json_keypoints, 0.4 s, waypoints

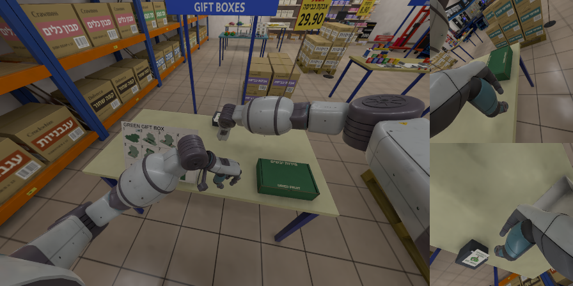R 855 60 940, 90 18 -39, -42 16 -89, 16, tips 21 33 153, 23 83 155, 9 54 93. L 471 4 956, 1 0 -100, -46 89 -1, 12, tips 22 -35 153, 23 -81 155, 9 -54 93. Base. Head 8 45. Camera 164 11 1499, 70 10 -71, 14 -99 0
{"right": {"points": [747.1, 38.8, 986.7, 862.9, 57.4, 955.7, 848.0, 63.1, 923.9], "thumb": [21.4, 32.7, 153.2], "index": [23.0, 83.3, 154.7], "middle": [8.7, 54.1, 92.7]}, "left": {"points": [469.4, 4.2, 1075.9, 463.7, 18.4, 955.8, 478.3, -10.1, 956.0], "thumb": [21.6, -35.0, 153.0], "index": [23.4, -80.7, 155.0], "middle": [8.5, -54.3, 92.8]}, "base": [0.0, 0.0, 0.000], "head": [0.140, 0.785]}

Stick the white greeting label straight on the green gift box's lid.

{"right": {"points": [862.3, 59.9, 877.1, 978.7, 93.9, 880.2, 974.0, 94.6, 844.9], "thumb": [21.1, 33.6, 153.2], "index": [23.1, 82.9, 154.3], "middle": [8.7, 54.1, 92.8]}, "left": {"points": [470.7, 4.0, 1075.7, 464.4, 18.2, 955.6, 479.1, -10.5, 955.8], "thumb": [21.8, -34.9, 153.0], "index": [23.4, -81.0, 154.3], "middle": [8.5, -54.3, 92.2]}, "base": [0.0, -0.1, 0.000]}
